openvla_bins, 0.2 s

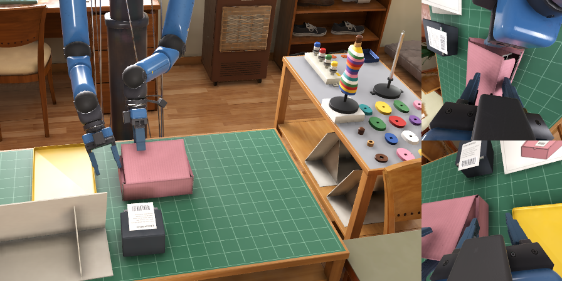R -328 88 1783, 32 95 -4, -93 31 -22, 60. L -231 16 1815, 6 99 16, -25 -14 96, 51. Base. Camera 1190, 6 -82 -57

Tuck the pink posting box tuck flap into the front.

128 128 128 128 128 128 163 127 129 129 128 128 128 136 128 128 128
